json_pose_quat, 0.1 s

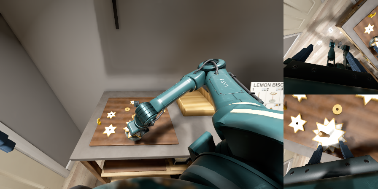R 356 -181 71, 34 0 -94, -1 -100 0, 55. L 356 217 290, 0 0 -100, 0 -100 0, 110. Base. Head -32 36. Camera 103 -47 513, 68 -43 -59, -54 -84 0
{"right": {"position": [0.356, -0.181, 0.071], "rotation": [0.001, 0.985, -0.003, 0.173], "gripper": 0.055}, "left": {"position": [0.356, 0.217, 0.290], "rotation": [0.000, -1.000, 0.000, 0.000], "gripper": 0.110}, "base": [0.000, 0.000, 0.000], "head": [-0.566, 0.635]}

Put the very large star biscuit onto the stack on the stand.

{"right": {"position": [0.356, -0.181, 0.068], "rotation": [0.001, 0.985, -0.003, 0.172], "gripper": 0.051}, "head": [-0.564, 0.635]}
